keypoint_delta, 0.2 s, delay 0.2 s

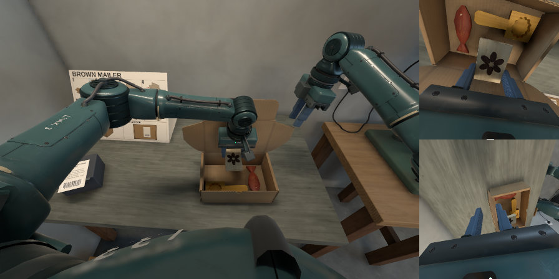R 269 345 425, -17 99 -2, 0 -2 -100, 29. L 81 467 384, -1 99 17, -100 -1 1, 55. Base. Head 15 46. Camera 586, 0 72 70, 100 0 0

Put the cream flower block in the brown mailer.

R500500500 L507569500507500503498499503 B500500500
